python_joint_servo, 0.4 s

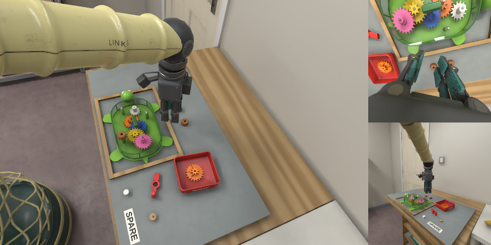R joints 138 17 23 83 -32 -64 59, 849 -213 106, 0 0 -100, 60 80 0, 35. Torso joints 461. Camera 668 -559 594, 32 49 -81, 88 -48 6
arm.servo_j([2.412, 0.301, 0.405, 1.454, -0.550, -1.116, 1.033])
arm.gripper.move(0.035)
torso.move(0.461)

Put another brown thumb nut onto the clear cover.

arm.servo_j([2.266, 0.370, 0.571, 1.332, -0.717, -1.189, 0.334])
arm.gripper.move(0.038)
